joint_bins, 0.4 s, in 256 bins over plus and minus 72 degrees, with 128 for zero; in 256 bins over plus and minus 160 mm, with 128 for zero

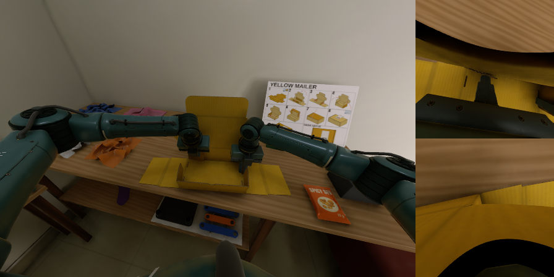R joints 75 24 -81 85 73 -89 57, 514 -87 15, 7 1 -100, 4 -100 0, 2. L joints 92 32 -100 101 65 -72 76, 538 101 63, 44 -2 -90, 2 -100 3, 0. Torso joints 296. Base. Camera 113 10 459, 80 9 -59, 11 -99 0

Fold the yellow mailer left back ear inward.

128 128 128 128 128 128 128 0 132 131 131 134 131 123 128 0 128 128 128 128
